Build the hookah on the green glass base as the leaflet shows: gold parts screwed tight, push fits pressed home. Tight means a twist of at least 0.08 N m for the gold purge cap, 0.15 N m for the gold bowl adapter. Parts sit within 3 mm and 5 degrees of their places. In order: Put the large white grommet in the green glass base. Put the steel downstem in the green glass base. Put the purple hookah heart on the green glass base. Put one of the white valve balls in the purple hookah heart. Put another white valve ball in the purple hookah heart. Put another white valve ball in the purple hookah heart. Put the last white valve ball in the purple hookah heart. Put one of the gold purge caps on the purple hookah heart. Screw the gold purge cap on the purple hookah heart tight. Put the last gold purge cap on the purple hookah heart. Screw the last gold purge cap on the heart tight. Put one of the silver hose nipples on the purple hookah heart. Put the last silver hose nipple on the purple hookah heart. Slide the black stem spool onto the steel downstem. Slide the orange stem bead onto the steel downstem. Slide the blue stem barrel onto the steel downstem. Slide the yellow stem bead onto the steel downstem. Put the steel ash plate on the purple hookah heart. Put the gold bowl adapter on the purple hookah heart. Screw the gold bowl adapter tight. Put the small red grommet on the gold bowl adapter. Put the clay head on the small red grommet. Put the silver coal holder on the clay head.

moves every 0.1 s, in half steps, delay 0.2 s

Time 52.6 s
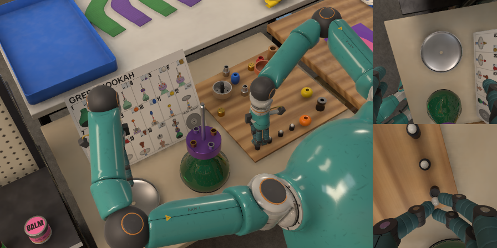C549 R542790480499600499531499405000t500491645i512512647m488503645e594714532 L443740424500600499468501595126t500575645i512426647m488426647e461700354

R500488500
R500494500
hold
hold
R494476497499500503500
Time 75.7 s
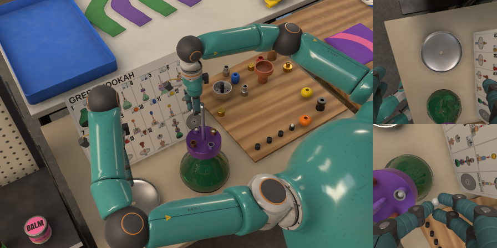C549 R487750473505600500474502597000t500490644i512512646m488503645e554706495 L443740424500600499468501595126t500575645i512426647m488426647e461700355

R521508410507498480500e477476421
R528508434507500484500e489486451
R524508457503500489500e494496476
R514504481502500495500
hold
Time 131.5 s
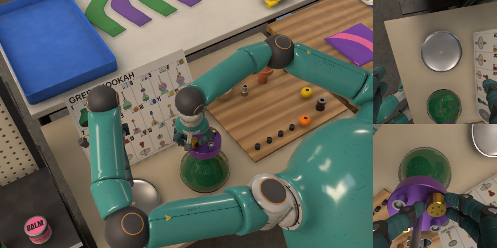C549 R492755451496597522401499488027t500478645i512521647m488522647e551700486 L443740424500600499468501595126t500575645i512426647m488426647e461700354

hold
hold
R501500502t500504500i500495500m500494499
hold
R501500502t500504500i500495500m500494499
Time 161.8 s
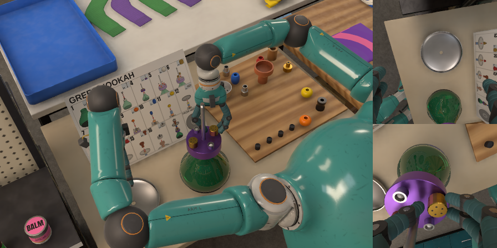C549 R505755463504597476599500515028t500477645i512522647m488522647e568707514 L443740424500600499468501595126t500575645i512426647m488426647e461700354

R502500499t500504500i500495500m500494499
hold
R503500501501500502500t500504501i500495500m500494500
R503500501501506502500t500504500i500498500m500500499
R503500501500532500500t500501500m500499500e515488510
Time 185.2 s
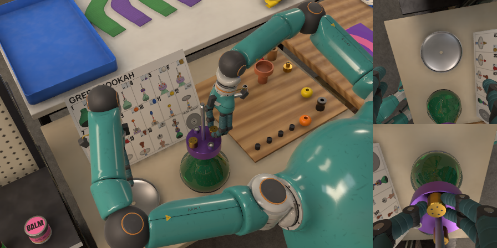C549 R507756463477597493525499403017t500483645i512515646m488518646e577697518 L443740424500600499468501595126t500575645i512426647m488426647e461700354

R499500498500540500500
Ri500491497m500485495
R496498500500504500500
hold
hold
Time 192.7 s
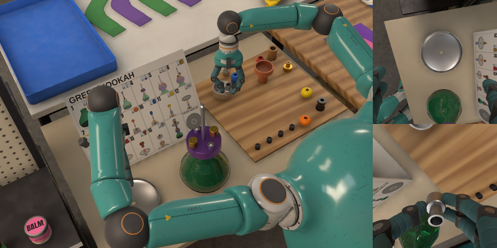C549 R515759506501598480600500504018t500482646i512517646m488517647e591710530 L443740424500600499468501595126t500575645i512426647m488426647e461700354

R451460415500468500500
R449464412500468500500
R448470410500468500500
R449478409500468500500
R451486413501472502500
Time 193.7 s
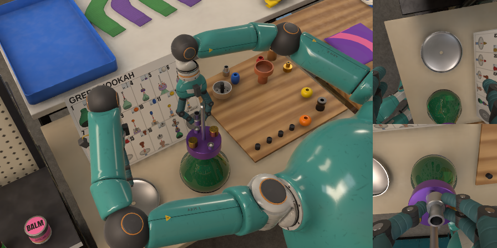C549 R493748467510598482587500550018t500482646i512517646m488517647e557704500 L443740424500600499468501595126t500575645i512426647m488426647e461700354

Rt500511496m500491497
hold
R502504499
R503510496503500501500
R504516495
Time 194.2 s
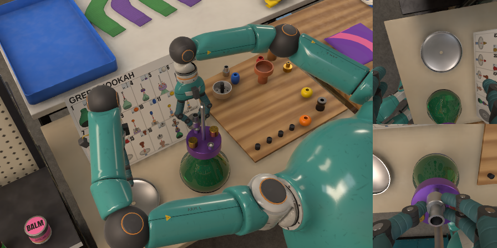C549 R493749466510598482586501550018t500482646i512517646m488517647e557704500 L443740424500600499468501595126t500575645i512426647m488426647e461700354

R503518496
R502520499
R500520500
R500518500
hold
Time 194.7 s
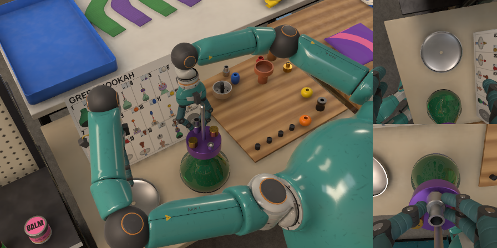C549 R493753465509598483586500550018t500482645i512517646m488517647e557706501 L443740424500600499468501595126t500575645i512426647m488426647e461700354

R500502500
R500500500
hold
R500502500t500515494i500490496m500488496
R502506499t500521491i500485494m500483494
R503512496m500483493
R503518496t500523489i500484493m500481492
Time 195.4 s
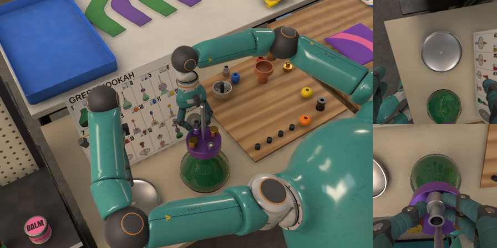C549 R493755465509598483586501550017t500482645i512516646m488516647e558707501 L443740424500600499468501595126t500575645i512426647m488426647e461700354

R503522496t500526487i500482492m500479491
R504524495t500528485i500480491m500478490
R504526495t500528485i500480492m500477490
R504528495
R504526495
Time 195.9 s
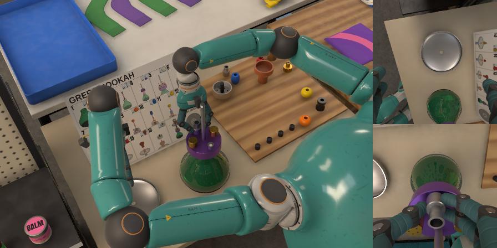C549 R493756465508598484587501550016t500483645i512516645m488515646e558707502 L443740424500600499468501595126t500575645i512426647m488426647e461700354

R503528494501498497500
R503530494
hold
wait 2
R502518499
R499506503
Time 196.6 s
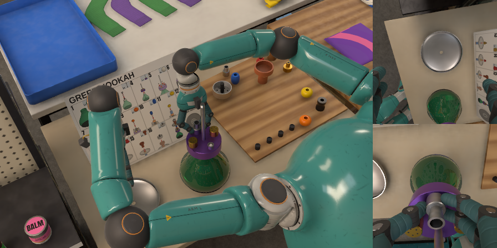C549 R493756465509598484586501550016t500483644i512516645m488515646e557707501 L443740424500600499468501595126t500575645i512426647m488426647e461700354

R499500503
R499496503
hold
hold
R501500502t500522490i500484494m500482492
R501504502t500508497i500495498m500494498
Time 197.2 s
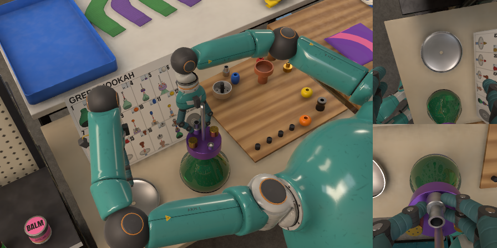C549 R493756465510598484586500551016t500483644i512516645m488516646e557707501 L443740424500600499468501595126t500575645i512426647m488426647e461700354

Rt500499500i500501500m500501500
Rt500498500i500502500m500502500
Rt500498500i500503500m500503500
Rt500498500i500504500m500503500
R500502500i500502500m500503500
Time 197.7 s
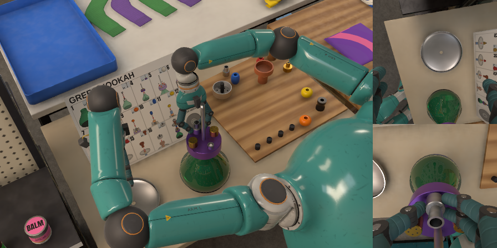C549 R493756465510598484586500551023t500479645i512518645m488518647e557707501 L443740424500600499468501595126t500575645i512426647m488426647e461700354

Rt500499499
R498488501t500497500i500503501m500505500
R496464505i500504501
R496450509500502500500t500497501i500504501
R500454516500506500500
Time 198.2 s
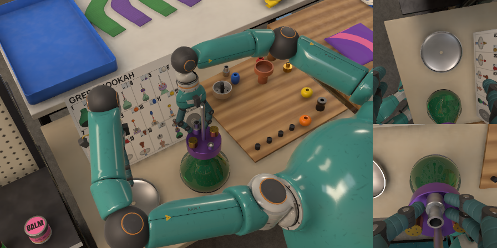C549 R493751466509598484586500551031t500476645i512523646m488524647e557706500 L443740424500600499468501595126t500575645i512426647m488426647e461700354

R504466532500516500500i500502500
R512482550500530500500t500499500
R521496571497544499500i500501500
R527510586497554499500e555500566
R531518593500560500500
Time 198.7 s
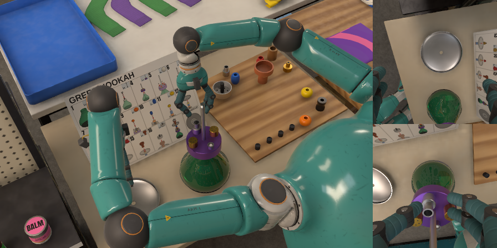C549 R496746479505598481597500526034t500474645i512525646m488525647e563702506 L443740424500600499468501595126t500575645i512426647m488426647e461700354

R532522594500562500500
R532526594497562499500
R531528593498562501500
R530530591500562500500
R530534591500562500500
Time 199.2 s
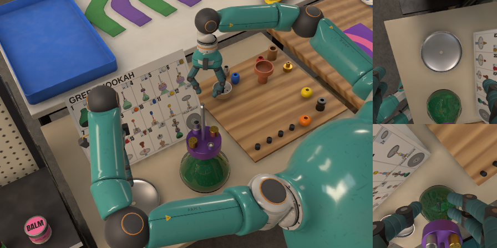C549 R504751502494598480596500474034t500474645i512525646m488525647e580704523 L443740424500600499468501595126t500575645i512426647m488426647e461700354

R529536589498562501500
R529538589500562500500
R528538587500560500500
R525542587500562500500
R525544587500562500500
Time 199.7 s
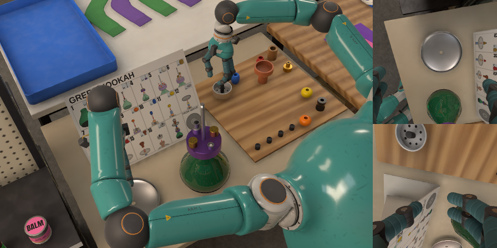C549 R512762529484598487561500421034t500474645i512525646m488525647e595709531 L443740424500600499468501595126t500575645i512426647m488426647e461700354

R524546588500562500500
R522546584501562502500
R519546583503562501500
R517550584502562499500
R515552585500562500500
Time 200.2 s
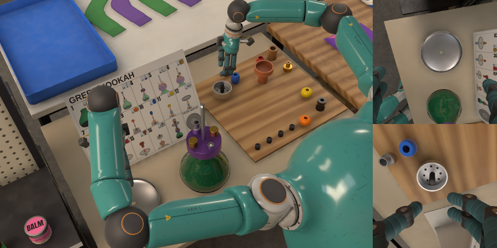C549 R518774550479598497513500401034t500474645i512525646m488525647e603714535 L443740424500600499468501595126t500575645i512426647m488426647e461700354

R513552577500558500500e488516500
R511544569502552499500e480514497
R507534553502540499500
R503524535500526500500
R502516520500514500500
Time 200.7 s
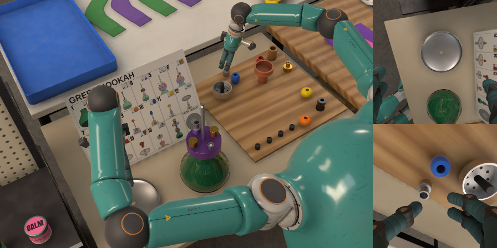C549 R521787571481598507461499408034t500474645i512525646m488525647e600719534 L443740424500600499468501595126t500575645i512426647m488426647e461700354

hold
hold
hold
R500500500
R500504500500502500500
R500524500
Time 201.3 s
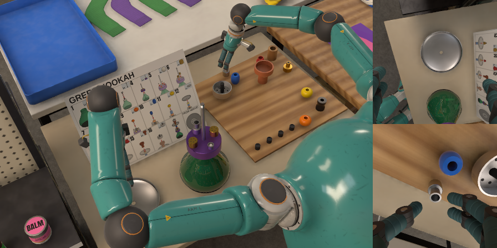C549 R522788572482598508458500409034t500474645i512525646m488525647e599720534 L443740424500600499468501595126t500575645i512426647m488426647e461700354

R499546498
R498554501
R498546501
R500528500
hold
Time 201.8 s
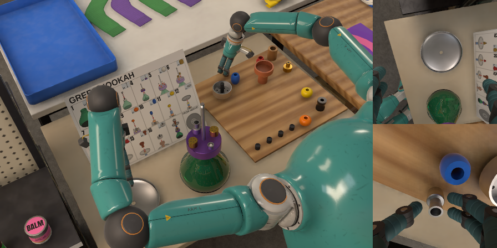C549 R521799572482598508457499410034t500474645i512525646m488525647e597726534 L443740424500600499468501595126t500575645i512426647m488426647e461700354

hold
Rt500504500i500497500m500496500
Rt500505500i500496500m500495500
Ri500496500m500495500
Rt500505500i500496500m500495500
Rt500505500i500496500m500495500
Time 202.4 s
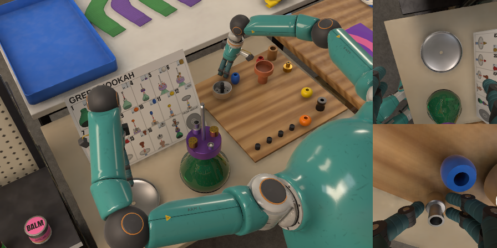C549 R521800572482598508457499410025t500479645i512521646m488520647e597726534 L443740424500600499468501595126t500575645i512426647m488426647e461700354

Rt500505500i500496500m500495500
Rt500499500i500496500m500499500
Rt500504499i500498500m500497499
Rt500510496i500494498m500492497
Rt500515494i500492497m500489496
R500496500
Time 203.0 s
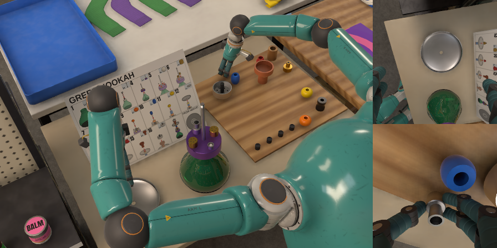C549 R521800572482598508457499410020t500481646i512518647m488517647e597726534 L443740424500600499468501595126t500575645i512426647m488426647e461700354

R499474498i500491496
R500446496i500490496m500489496
R502424478
R502414458500498500500
R502416437
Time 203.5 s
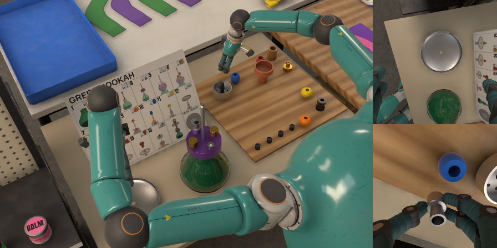C549 R521790570482598508457500410018t500483645i512518646m488517646e600721534 L443740424500600499468501595126t500575645i512426647m488426647e461700354

R503426423499496498500t500514495i500489497m500488496
R502436414499496498500
R502444409500496500500i500489496
R504448404500496500500
R504450404497494499500e510462492
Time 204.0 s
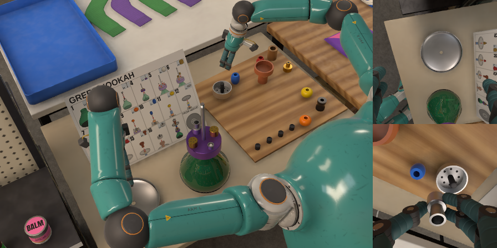C549 R522768547481598509460501408018t500483645i512518646m488516646e607708535 L443740424500600499468501595126t500575645i512426647m488426647e461700354

R503454402e501462490
R502458401499496498500
R501460399500496500500
R501464399497496499500
R500464397497494499500
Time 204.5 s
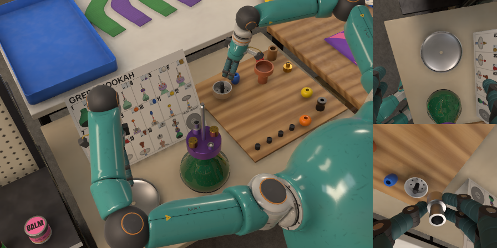C549 R522758523481598508463501407018t500483645i512518646m488516646e607698532 L443740424500600499468501595126t500575645i512426647m488426647e461700354

R500466397
R498470398500496500500
R497472396500496500500e458466471
R494474395500496500500e456464467
R492476395497496499500
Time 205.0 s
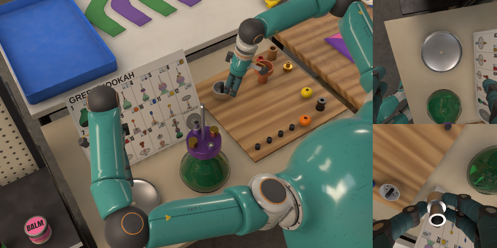C549 R522748492481598507468500405018t500483645i512518646m488516646e599691527 L443740424500600499468501595126t500575645i512426647m488426647e461700354

R487480395497496499500
R483484395500496500500
R477490396
R467496399498498501500
R455508411
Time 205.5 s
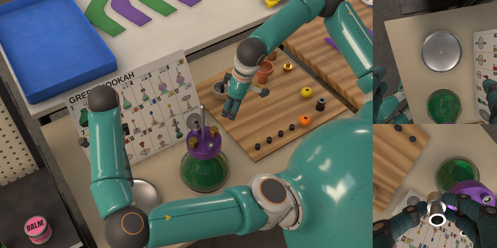C549 R518744466481598506470500405018t500483645i512518646m488516646e583683514 L443740424500600499468501595126t500575645i512426647m488426647e461700354

R447520426500498500500
R453524453500498500500
R464520477
R480512493
hold
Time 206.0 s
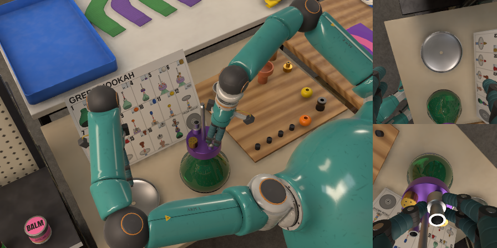C549 R505748449481598505471500404018t500483645i512518646m488516646e567685501 L443740424500600499468501595126t500575645i512426647m488426647e461700354

hold
R500498500
R498500501
R496506505495500496500
R493514508492500493500
R495518507
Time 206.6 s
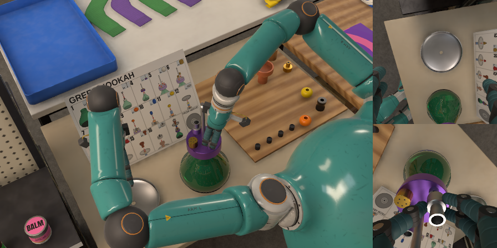C549 R505749449482598504472499404018t500483645i512518646m488516646e567686501 L443740424500600499468501595126t500575645i512426647m488426647e461700354

R499520503499500498500
R500520500
R500518500
R500512500e499500498
Re502496499
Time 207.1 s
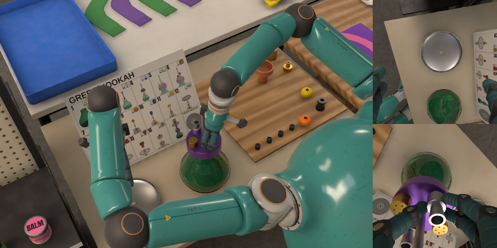C549 R504754450484599502471497404018t500483645i512518646m488516646e566689502 L443740424500600499468501595126t500575645i512426647m488426647e461700354

hold
R500498500
R500500500t500518493i500486495m500486495
R498506501t500526487i500479491m500479491
R497512502t500527485i500478490m500478490
R497516502t500527486i500477490
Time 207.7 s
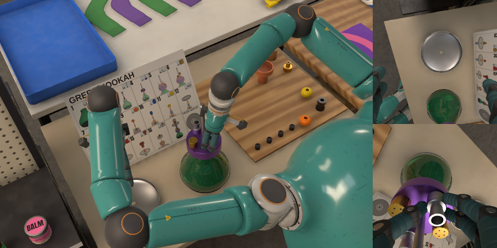C549 R504755450484599502471497404017t500483645i512518646m488516646e566689502 L443740424500600499468501595126t500575645i512426647m488426647e461700354

R495520503m500479491
R495522503
R495524503t500527486i500478492m500478491
R495526503
R493526504
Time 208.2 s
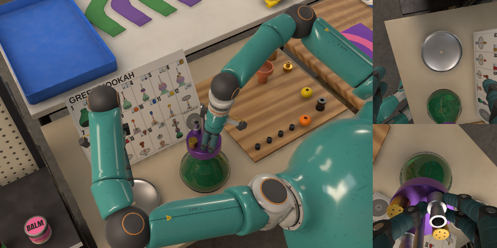C549 R504756450483599501472497404016t500484644i512518645m488515646e565690502 L443740424499600499468501595126t500575645i512426647m488426647e461700354

R493528504
R493528504
R493528504
R493528504
hold
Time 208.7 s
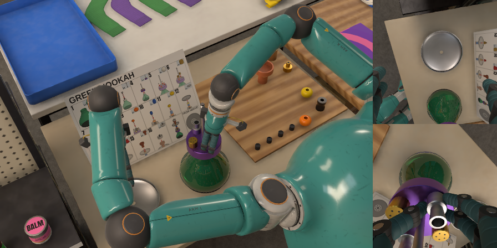C549 R504756450483599501472496404015t500484644i512518646m488514646e565690503 L443740424499600499468501595126t500575645i512426647m488426647e461700354

hold
R498514501
R502504499
R503498498
R503494498
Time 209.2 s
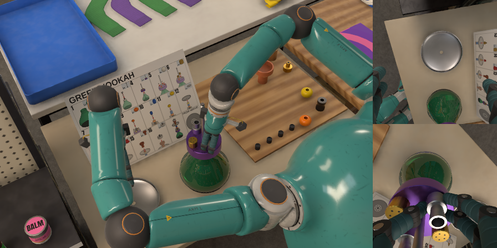C549 R504756450484599501472497404015t500484644i512518646m488514646e565690503 L443740424500600499468501595126t500575645i512426647m488426647e461700354

R502494499
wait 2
R502500499t500514494i500488496m500489496
R502502499t500500499i500499500m500499500
R502502499t500499500i500501500m500501500
Rt500498500i500503500m500503500
Rt500498500i500504500m500504500
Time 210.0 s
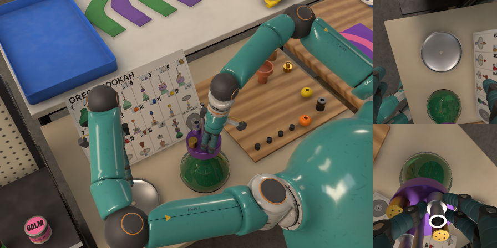C549 R504756450484599501471497404019t500481645i512520647m488515646e565690502 L443740424500600499468501595126t500575645i512426647m488426647e461700354

Rt500496500i500505500m500507500
R502502499t500496500m500508500
Ri500501500
R500494500t500495500i500503500m500506500
R504470500t500492501i500505500m500506500
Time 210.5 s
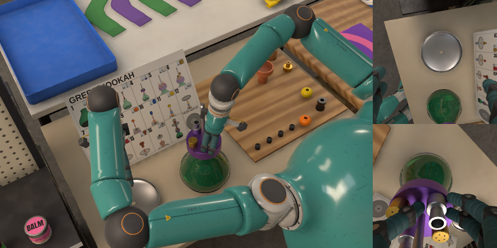C549 R504756450484599502472497404030t500477645i512524647m488524647e565690502 L443740424500600499468501595126t500575645i512426647m488426647e461700354

R510446501
R519432510500496500500t500496500
R530434525500490500500t500499500i500501500m500501500
R544452551501484502500
R558472575502476503500
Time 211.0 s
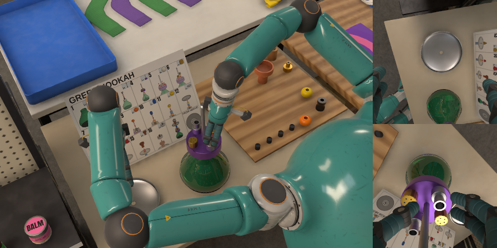C549 R508743452484599501475497403043t500470646i512529647m488529647e571684504 L443740424500600499468501595126t500575645i512426647m488426647e461700354

R565492588502474503500
R567506591502474503500
R567514591501474506500
R566520589501474506500e607532561
R566526589500476504500e611534551
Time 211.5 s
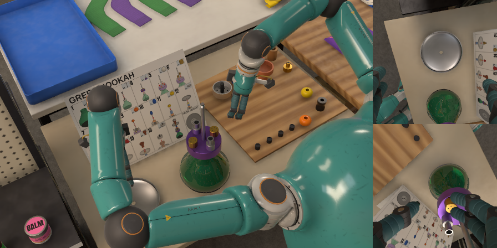C549 R527741477478597498500498400043t500470646i512529647m488529647e595688524 L443740424500600499468501595126t500575645i512426647m488426647e461700354

R567530587500478504500e614536540
R568532586501478506500
R571534582499480507500
R572538579499482507500
R574540575499484507500
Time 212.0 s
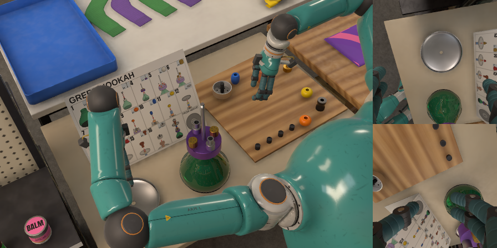C549 R546750500472596493521499402043t500470646i512529647m488529647e627699533 L443740424500600499468501595126t500575645i512426647m488426647e461700354

R576542570499484507500
R578544566498486508500
R582548562496490509500
R586550555497492511500
R591552548497494511500
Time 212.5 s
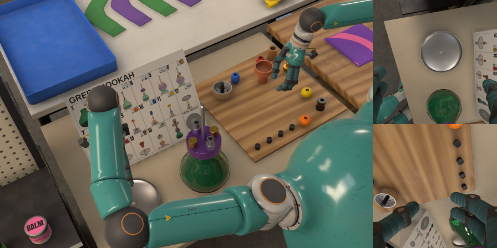C549 R565761517466593488532499405043t500470646i512529647m488529647e660705526 L443740424500600499468501595126t500575645i512426647m488426647e461700354

R592552538497496511500
R594554530498498513500
R595556518496502514500e565484427
R595554506495504512500e557490429
R584548499497506511500
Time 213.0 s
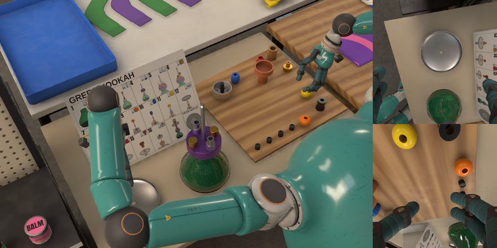C549 R593777526455588484533500406043t500470646i512529647m488529647e682702507 L443740424500600499468501595126t500575645i512426647m488426647e461700354

R562536495498506508500
R541522495498504505500
R520510498
hold
hold
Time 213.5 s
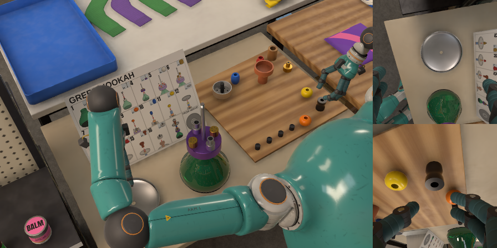C549 R605783525449585484530500405043t500470646i512529647m488529647e689700496 L443740424500600499468501595126t500575645i512426647m488426647e461700354

R498504501
R498516501
R498530501
R500536500
R500536500
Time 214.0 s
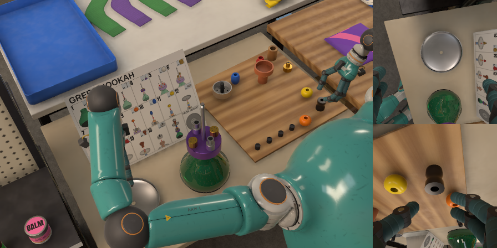C549 R605787525449585484530500405043t500470646i512529647m488529647e688700498 L443740424500600499468501595126t500575645i512426647m488426647e461700354

R499534498
R500528500
R500516500
hold
R500500500
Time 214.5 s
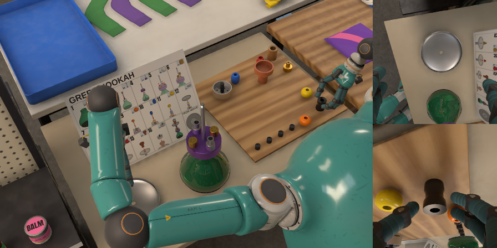C549 R605795525449585484530500405043t500470646i512529647m488529647e686701502 L443740424500600499468501595126t500575645i512426647m488426647e461700354

hold
Rt500505500i500495500m500496500
Rm500495500
Rt500505500i500495500m500495500
Rt500505500i500495500m500495500
Rt500505500i500495500m500495500
Rt500505500i500495500m500495500
